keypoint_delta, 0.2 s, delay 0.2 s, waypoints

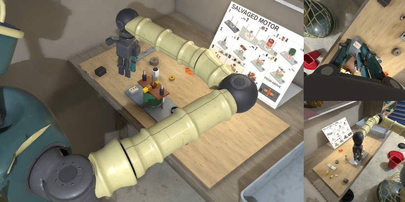R -127 908 1114, -9 99 4, 47 1 88, 28. Base. Camera 1068, -2 70 71, 100 3 0

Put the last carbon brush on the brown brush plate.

R466511535485498557531498503 B500500500
